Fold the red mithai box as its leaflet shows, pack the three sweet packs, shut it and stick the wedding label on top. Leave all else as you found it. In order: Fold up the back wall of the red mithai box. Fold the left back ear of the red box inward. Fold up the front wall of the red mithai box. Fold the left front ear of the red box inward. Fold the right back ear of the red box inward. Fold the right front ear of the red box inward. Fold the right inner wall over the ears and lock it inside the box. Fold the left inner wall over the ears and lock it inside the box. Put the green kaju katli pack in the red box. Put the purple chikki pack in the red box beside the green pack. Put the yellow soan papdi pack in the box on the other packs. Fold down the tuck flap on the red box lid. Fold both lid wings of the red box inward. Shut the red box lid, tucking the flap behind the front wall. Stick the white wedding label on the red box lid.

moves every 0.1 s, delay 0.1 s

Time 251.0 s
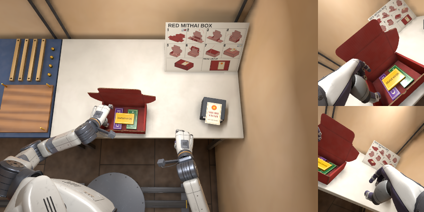C574 R521800302488595528507473596014t515526624i515567625m506543574r490540566l478539559e550772187 L440812330510599512479514403046t515495624i514411625m506456574r490460566l478460559e358807284

B514462574
B512461575
B509462570
B506466561
B504473550
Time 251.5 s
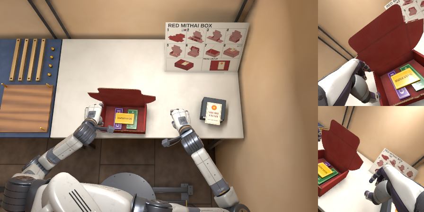C574 R516801325481595524482473595014t515526624i515567625m506543574r490540566l478539559e574771221 L430812331507599514504514401046t515495624i514411625m506456574r490460566l478460559e363807265

B502481537
B501489522
hold
hold
hold
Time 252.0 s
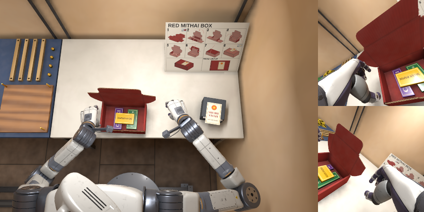C574 R512801333478595522471473592014t515526624i515567625m506543574r490540566l478539559e581771236 L426812329505599515516514402046t515495624i514411625m506456574r490460566l478460559e367807255

hold
hold
hold
Lt500501500i501498500m500500503r500500501
Lt500506501i503492501m499497520r500503509l501501503
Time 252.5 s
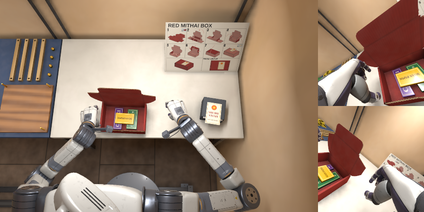C574 R512801333478595522472473592014t515526624i515567625m506543574r490540566l478539559e581771236 L426812329505599515516514402046t515495624i514411625m506456574r490460566l478460559e367807256

Lt500513500i505490500m498477542r498490538l501502523
Lt500515499i505486499m498453545r497457554l498480545
Lt500511498i504490498m499442530r497440544l491446542
Lm500463510r499445518l492439521
Lm500480500r500470501l496460501
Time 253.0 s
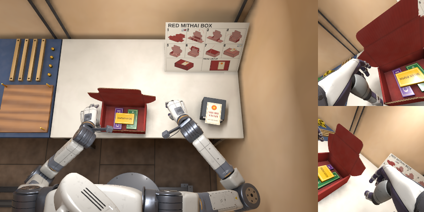C574 R512801333478595522472473592014t515526624i515567625m506543574r490540566l478539559e581771236 L426812329505599515516514402090t515510624i520396624m504414625r487425621l476442605e367807256

Lm500493499r500486498l500483494
Ll500491495
Rt500497501i500505501m500500503r500500501 Lm500498500
Rt500486502i500517502m499504520r500496510l500500502
Rt500473501i502528501m498525542r498509538l502498521
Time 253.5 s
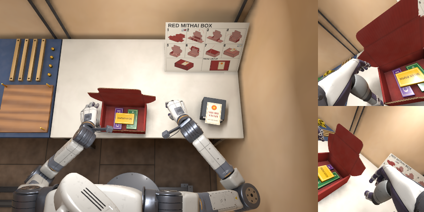C574 R512801333478595522472473592015t515526624i515568626m506543575r490540566l478539559e581771236 L426812329505599515516514402096t515512623i521394624m504394625r487393622l472399604e367807256

Rt501467499i503528499m497549546r496541554l498520545
Rt501474497i505521497m498557530r497560544l493556543
Ri505511497m500536509r498552518l491561523
Rm501519500r501526501l495545499
Rr501515498l500516495
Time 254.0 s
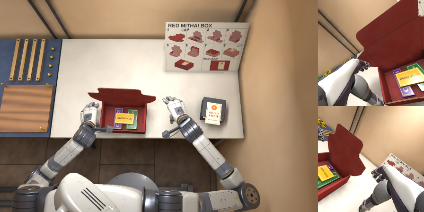C574 R512801333478595522472473592096t515489623i520604625m503599626r487592624l473585610e581771236 L426812329505599515516514402096t515512623i521394624m504394625r487393622l472398604e367807256

R499499500t500504501i500498500m500495500r501499499l501491503 L499500501t500496501i500504501m500505500r500505500l500505503
R491495500500502500500t500516502i500491500m500489500r500491499l501490504 L492496505502502498500t500488501i500512501m500512500r500512500l500511505
R480489499500505501500m500489499r500490499l500493503 L482492511505504495500t500486501i500513501m500512500l500511505
R466482499500508501500t499512500i500494499m500489500r500490499l500489501 L469487518507506492500t500487500i500512500m500512500r500510499l500512502
R457476499500510502500t499509499i500493499m500488500r500488500l500486501 L460484524509507489500t500488500i500512500m500512500r500511499l500512501
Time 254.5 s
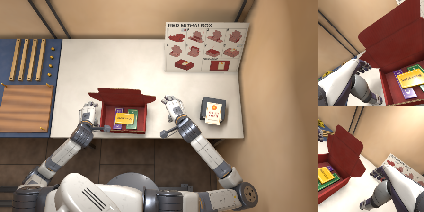C574 R507798333478595523476472593076t516502625i521592626m504594625r488593622l472590609e576778239 L422810332509598518513517402078t515500624i521407625m504405625r487404622l472410609e359804253

R453470503499510502500t500509499i500490499m500488500r500488500l500488500 L455480528511508488500t500487500i500512500m500512500r500511500l500511500
R455468508499508501500t500511500i500489500m500488500r500488500l500490500 L455480528512509488500t500487500i500512500m500512500r500512500l500509500
R460465516499505500500t500511500i500488500m500488500r500488500l500496500 L462482524510508490500t500489500i500512500m500512500r500512500l500504500
R463464521498503500500t500511500i500488500m500488500r500489500l500496500 L470486519508506492500t500499500i500501500m500504500r500508500l500500499e467474488
R466463525498502500500t500510500i500489500m500495500r500495500 L483492511505503495500t500497500i500502500m500501500r500508500l500501500
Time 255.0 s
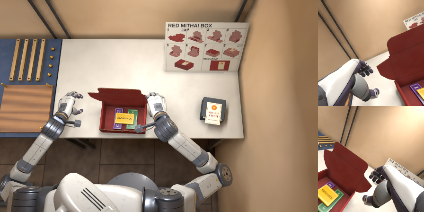C574 R486783336479595524489473596044t515517624i521577626m504575625r488574622l472573610e556790266 L403801345529590531504531405042t515482624i521425626m504424625r487422621l472425609e338792246

R465464525498502500500t500503500i500495500m500496500r500497500 Lt500499500i500504500m500504500r500503500l500502500
R464472526497503499500t500503500i500497500 Lt500496500r500503500
R462483527495505499500t500504499i500497499m500497499 Lt500499500i500501500m500501500
R465495525495506499500t500502500i500499500m500499500 Lt500493499i500503499m500501499
R471503520495505500500t501506499i500496500m500498500 Lt500497500i500501500m500501500
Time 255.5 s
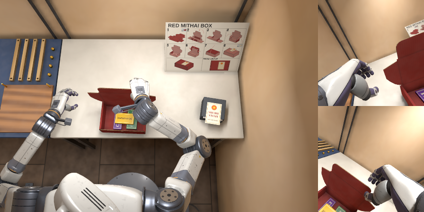C574 R469770349482596519494479598028t515525624i521568625m504568625r488569622l472572609e534783290 L401799347532588534504534406038t515480624i521428626m504427625r487428621l472426609e336790245

R483504512497503500500t500499500i500501500m500501500 Lt500496500i500503500m500502500
Ri500501500 Lt500493499i500505500m500503500
Rm500501500 Lt500501500i500499500m500501500
hold
R500501500 Lm500499500
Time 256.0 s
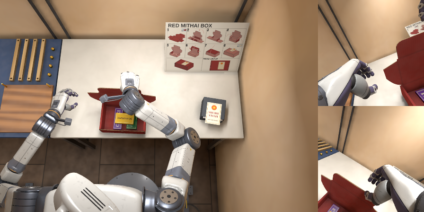C574 R463771353482597517498483598029t515525624i521568625m504569625r488569622l472572609e529782293 L401799347532588534504534406027t515473624i521432625m504430625r487428621l472426609e336790245

R499504500500501500500
R500509500499502500500
R500516500498502499500
R501522500497503498500
R500527500496504498500
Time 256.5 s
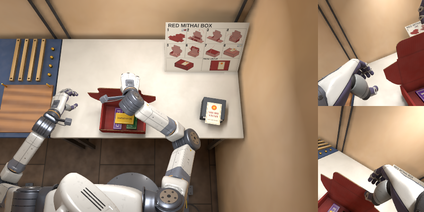C574 R463774353483597516499484599029t515525624i521569625m504569625r488569622l472572609e529784292 L401799347533588534504534406033t515477624i521429625m504429625r487428621l472426609e336790245

R500529499496505498500
R500525500496504498500
R500514500498502499500
hold
hold
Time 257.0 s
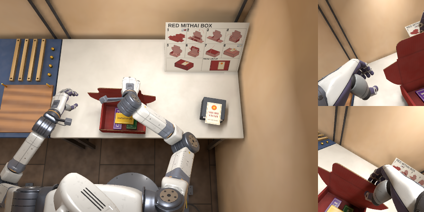C574 R463786353487598511505490599029t515525624i521569625m504569625r488569622l472572609e529788288 L401799347533588534504534406033t515477624i521429625m504429625r487428621l472426609e336790245

Rt500504500i500495500m500495500r500495500l500495500
hold
Ri500495500m500495500r500495500l500495500
Rt500503500i500495500m500495500r500495500l500494500
Ri500495500m500495500r500495500l500494500
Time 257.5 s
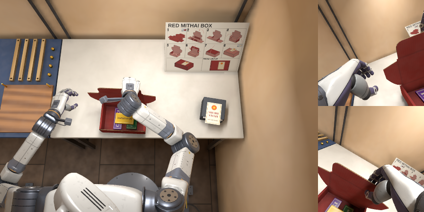C574 R463786353487598511505489599019t515529624i521563625m504563625r488563622l472565609e529788288 L401799347533588534504534406033t515477624i521429625m504429625r487428621l472426609e336790245

Rt500503500i500495500m500495500r500495500l501494500
Rt500503500i500495500m500495500r500495500l501494500
Rt500503500i500495500m500495500r500495500l500494500
Rt500503500i500495500m500495500r500495500l500494500
Rt500504500i500494500m500495500r500495500
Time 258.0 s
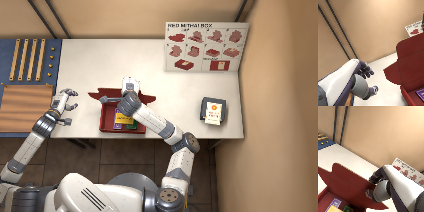C574 R463786353487598511505489599008t515532624i521556626m504555625r488556622l472556610e529788288 L401799347533588534504534406033t515477624i521429625m504429625r487428621l472426609e336790245

Rt500504500m500496500r500496500
Rt500504501
hold
Rt500505498i500496498m500499499r500495500l500495500
Rt501512495i499492497m500497498
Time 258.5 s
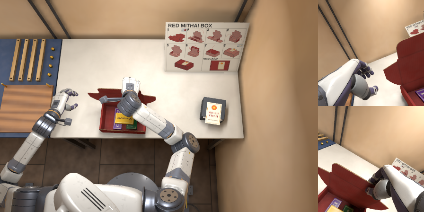C574 R463785353487598511505489599000t515536625i521551626m504552626r487551622l472553610e529788289 L401799347533588534504534406033t515477624i521429625m504429625r487428621l472426609e336790245

Rt502517493i499490496m500495497r501497498
Rm500496498r501496498l501498499
hold
R500500499502500500500r500498499
R500500497506500500500r500497499
R500501495511501500500e511505491
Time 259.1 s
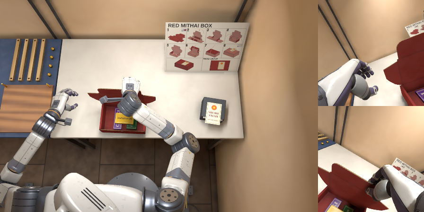C574 R463786353487598513504488599000t515536624i521549625m504550624r487550622l472550609e529788288 L401799347533588534504534406033t515477624i521429625m504429625r487428621l472426609e336790245

R500502493516501500500
R500503492519501499500
R500505491520500499500
R500506491520500499500t501517494m500497499r501496498
R500508491521500499500
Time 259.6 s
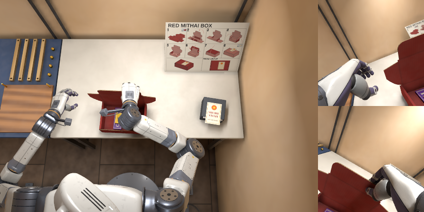C574 R463786351488592536504464593000t515537624i521550625m504550624r487549622l472551610e535792281 L401799346533588534504534406033t515477624i521429625m504429625r487428621l472426609e336790245

R500509490521501499500
R500511490521501500500
R500512491520501500500e512511472
R500514492520501499500e511509473
R500517492521501499500i499488495e509509473
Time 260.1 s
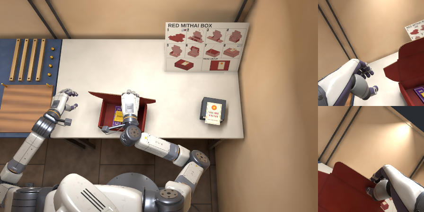C574 R463787346489573568503432573000t516537624i521552626m504550625r487549622l472550610e542798267 L401799346533588534504534406033t515477624i521429625m504429625r487428621l472426609e336790245

R500519493521500499500
R500520494518500499500
R501519496515500500500
R501517499510500500500t501514495m501495498
R501512501
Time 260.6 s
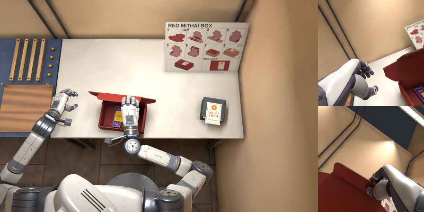C574 R463790342490550586502414551000t516538624i522551626m503551625r487550622l473550609e544801258 L401799346533588534504534406033t515477624i521429625m504429625r487428621l472426609e336790245

hold
R501506502
hold
R501506503500501501500
R501508502502501501500t501515494i498489496l499500500
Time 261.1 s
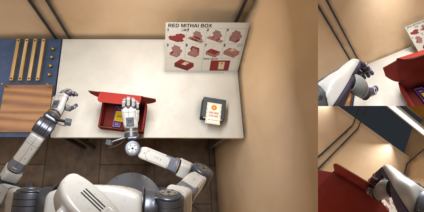C574 R463791342490546588501411546000t516538624i522551626m504551625r487550622l473549609e545801257 L401799346533588534504534406033t515477624i521429625m504429625r487428621l472426609e336790245

R501511501505501500500
R501515500509501500500
R501518500513501500500
R501520499516501500500
R501520499516501499500
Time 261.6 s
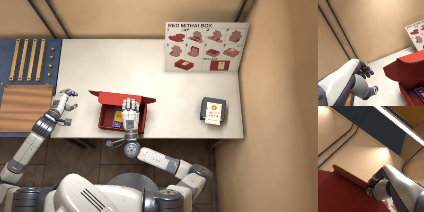C574 R462794342491534594502406535000t515537624i521550626m504551625r487550622l472549609e544802255 L401799346533588534504534406033t515477624i521429625m504429625r487428621l472426609e336790245

R501520500516501499500t502517494i499491496l501499500
R502519502516501499500
R502520504516500500500
R502520505515500500500t502513495i500492497m500495497r501495498
R503518503t501505499i500497499m500497499r501497499
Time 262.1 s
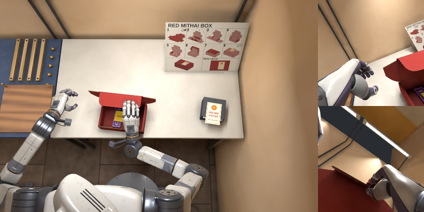C574 R462799341493505600500400505000t515537624i521551626m504553626r486552623l472549609e540803257 L400799346533588534504534406033t515477624i521429625m504429625r487428621l472426609e336790245

R503515500499500500500t500499500i500501500m500500499r500500499l500501500
R504512498493499501500t500496500i499502499m501501499r500501499l499502500
R505511497491500501500t500500499i499498499m501497498r500497499l500501500
R505509497491500501500t500499499i499499499m500498498r501498499l500501499
R505509498491500501500t500496500i500504499m500503498r500505499l500506500
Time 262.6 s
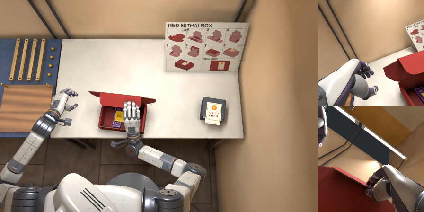C574 R463803340492502600500400502010t515533624i521556626m504560628r485559625l472551610e539804256 L401799346533588534504534406033t515477624i521429625m504429625r487428621l472426609e336790245

R504510500489500501500t500491500i500512499m500507498r501508498l499516500
R503510501488501502500t500494500i500510498m500503497r502505496l500512500
R502509502487501501500t500495500i500512498m500505497r503507497l501512500e505499495
R501508502486500501500i500506499m500502497r502505496l501508500
R501507502487500501500i500502501r502503498l500506500
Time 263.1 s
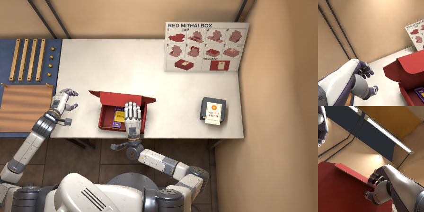C574 R464806339493517598501402517029t515526624i521568624m504571626r487569622l472565609e541804254 L401799346533588534504534406033t515477624i521429625m504429625r487428621l472426609e336790245

R501507502490500501500i500498501m500496498
R501506502494500501500m500492498r500498499
R501504502497500500500m500491498r499497501
Rt500501500m500490499r499497502
Rm500490499r499498502
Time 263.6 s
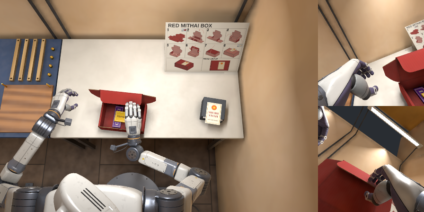C574 R464808339492529595502405530033t515524624i521569625m504574624r488571619l472571609e543804252 L401799346533588534504534406033t515477624i521429625m504429625r487428621l472426609e336790245

Rm500491499
Rm500492499
hold
Rm500495500
hold
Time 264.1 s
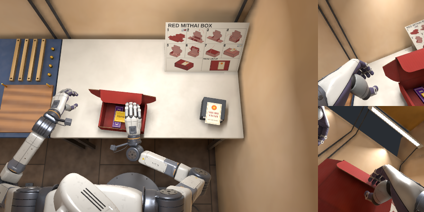C574 R464808339492530595502405530028t515525624i521569625m504567624r488569621l472571609e543803252 L401799346533588534504534406033t515477624i521429625m504429625r487428621l472426609e336790245

hold
Rm500497500
R500500501
R500495500
R500488498499500501500t500499500m501499499r500501500
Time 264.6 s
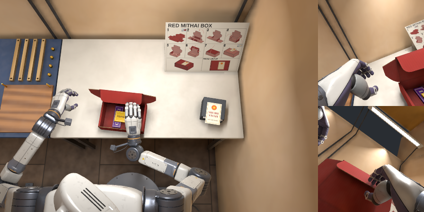C574 R464808339492530595502405530028t515525624i521569625m504567626r488569621l472571609e543804252 L401799346533588534504534406033t515477624i521429625m504429625r487428621l472426609e336790245

R500481496498500501500
R502478491495500502500t500498500i500501500m501502499r500502500l500502500
R506477485492500503500m500503500r500501500
R515480479489501504500t500498500i500502500m500504500r500501500l500502500
R527483475485501506500r500501500e528489481
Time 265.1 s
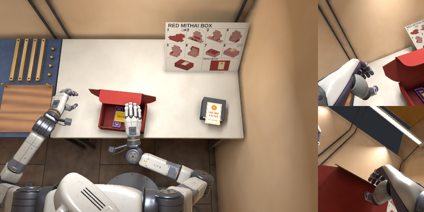C574 R465799335491537592505407538031t515523624i521570625m505569625r487571621l472573609e545803250 L401799347533588534504534406033t515477624i521429625m504429625r487428621l472426609e336790245

R538486481483501507500m499502500e536482483
R544486496481501508500e540474492
R546487511481501509500e539469501 L503498503499501500500
R546486520481501509500e539464508 L509495509498502499500
R542488522481500508500e537461511 L517491518496502497500
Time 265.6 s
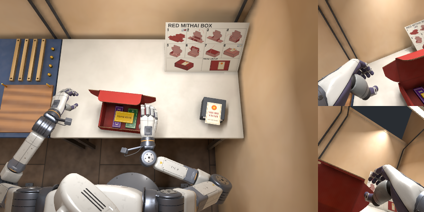C574 R484793331485561578516424562034t515522624i521571625m504572625r487572621l472573609e562793244 L401799347533589533503534406033t515477624i521429625m504429625r487428621l472426609e336790245

R536489523480500508500 L525485526495503496500
R527493523480499507500 L529482529494504496500
R515498524480497507500 L526484526494504497500
R506501525480496507500 L519488519496503497500
R502502526480496507500
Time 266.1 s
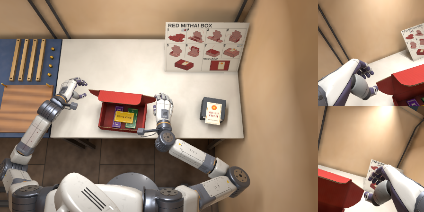C574 R497790342474581552522453585034t515522624i521571625m504572625r487572621l472573609e575775253 L414792359540589522500524403033t515477624i521429625m504429625r487428621l472426609e345791267

R501502523481497506500
R501501519484497505500 L500500499500500500500
R501501513489498504500 L500500500
R501501507494499502500
hold
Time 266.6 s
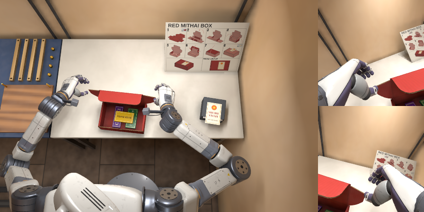C574 R498791350465588532521475594034t515522624i521571625m504572625r487572621l472573609e575771261 L415791359540589522499524403033t515477624i521429625m504429625r487428621l472426609e346791268

R499500500
hold
hold
hold
R498506500498499501500 L502506500498501499500
R495513501496498502500 L505513500495501499500
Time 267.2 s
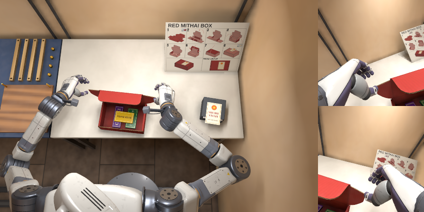C574 R497791350465589531521476595034t515522624i521571625m504572625r487572621l472573609e575771262 L415791360541589522499524403033t515477624i521429625m504429625r487428621l472426609e346791268

R492521501493498503500e496503504 L508521501492502499500
R490525502491498504500 L510525502491502499500
R490527502491498504500 L511528502490502498500
R489527502491498504500 L511527501491502498500
R493518501494499502500 L506517501494501499500
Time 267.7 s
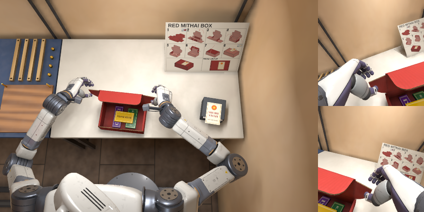C574 R493801350460590519519487597034t515522624i521571625m504572625r487572621l472573609e572773264 L419801359543590510497512401033t515477624i521429625m504429625r487428621l472426609e349792269

L503507500
hold
Rt500504500i500496500m500496500r500495500l500495500 Lt500495500i500505500m500505500r500505500l500505500
hold
Rt500504500i500496500m500496500r500495500l500495500 Li500505500m500505500r500505500l500505500
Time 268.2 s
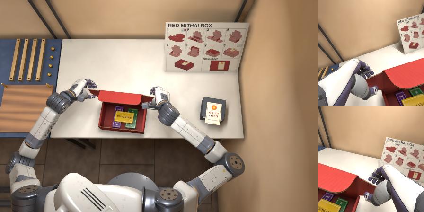C574 R491805350458590514518493598031t515524624i521569625m504570625r487569621l472571609e571774265 L420805359544590505496507400029t515475624i521431625m504431625r487430622l472429609e351793270

Rt500504500i500496500m500496500r500495500l500495500 Lt500496500i500505500m500505500r500505500l500505500
Ri500496500m500496500r500495500l500494500 Li500505500m500505500r500505500l500505500
Rt500503500i500496500m500496500r500495500l500494500 Lt500496500i500505500m500505500r500505500l500506500
Rt500503500i500496500m500496500r500495500l500494500 Lt500496500i500505500m500505500r500505500l500506500
Rt500504500i500496500m500496500r500495500l500494500 Li500505500m500505500r500505500l500506500
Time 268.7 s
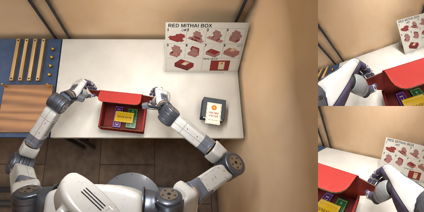C574 R491805350458590514518493598020t515529624i521564625m504564625r487562621l472563609e571774265 L420805359544590505496507400017t515470624i521438625m504438625r487437622l472436609e351793270

Rt500504500i500496500m500496500r500495500l500494500 Lt499496500i500506500m500505500r500505500l501506500
Rt500504500i500496500m500496500r500495500l500494500 Lt499496500i500506500m500505500r500505500l501506500
Rt500504500i500496500m500496500r500495500l500495500 Lt500496500i500506500m500505500r500505500l500506500
Rt500504500i500496500m500496500r500495500 Lt500496500i500505500m500505500r500505500
Rt500504500i500495500m500496500r500496500 Lt500496500r500504500
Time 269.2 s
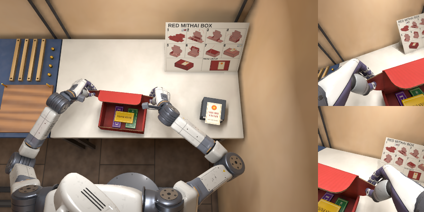C574 R492805350458590514518493598009t515534624i521558625m504558625r487555622l472554610e571774265 L420805359544590505496507400003t515464624i521446626m504446625r487445622l472445610e351793270

Rt500504500i500495500m500496500 Lt500497499i500503499m500501499r500507500l500504500
Rt500504500i500495500m500495500r500500499 Lt501490496i499505497m500501498r501502499
Rt500502499i500499499m501500500r500499499l500498500 Lt502484494i499508496m500503498r501503499
Rt501508497i500497498m500500499 Lt502482493i499508496r501503499
Rt501512495i500495497m500499498 Lm500503499r500502499
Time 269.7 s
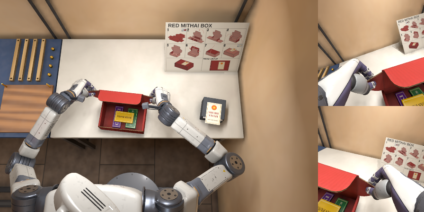C574 R492805350458590514518493598000t515537625i521553626m504553625r487552621l472553610e571774265 L420805359544590505496507400000t515463624i521449625m504448624r487449622l472451610e351793270

Lr500503499
Rt501510497i500493498m500497499 Li499509496m500503498
Rr501498499
hold
hold
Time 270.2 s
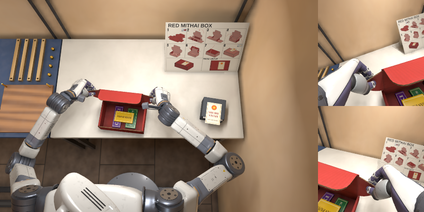C574 R492805350458590514518493598000t516539624i522553625m504554625r487552621l473551610e571774265 L420805359544590505496507400000t515462624i520449625m504449624r487450622l472451610e351793270

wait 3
R500500499
R500500498499504500500 L499499498499496500500
R499500496498509501500 L499500495498491499500
R498500494497514501500 L500500492497486499500
R498500492496518501500 L500500490496482499500t501485495i500509497r501503499
R497500491496520502500 L501500489495480499500
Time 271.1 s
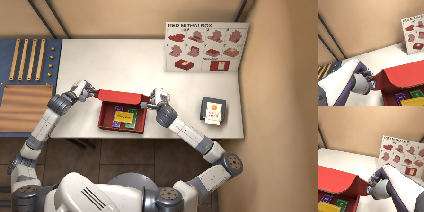C574 R491805349459590517531496595000t516539624i522552625m504554625r488552621l473551610e568778266 L420805357544590508509504400000t515462624i520449625m504449624r487450622l472451610e354796268

R496500491497520502500t501512495i499494497r500498499e484514507 L502500489496480499500
R494501491498520503500t501514495i499493497m501496498 L504500489497480498500
R492501490499520504500t502515494 L505500488498480497500
R490501490500521505500 L507500488499480496500
R488501490501520505500 L509501487500480495500e522512492
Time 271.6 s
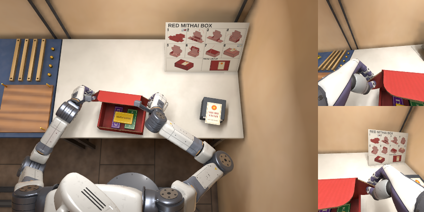C574 R490805345462589526558501581000t515539624i521552625m504554625r487553621l473551610e561784267 L421805353542589517539499408000t515462624i521448626m504449624r487451622l472451610e361801266

R486501491503519505500 L512501488502481494500
R484502492505519505500 L514501488504481494500
R483502493508518503500i499491496 L516501490507482495500
R483502495510517502500e470517504 L517502491509483496500
R485502497509514501500t501513495i499488495m500498499e475512504 L516501494509487498500t498487495m500501500r500501500
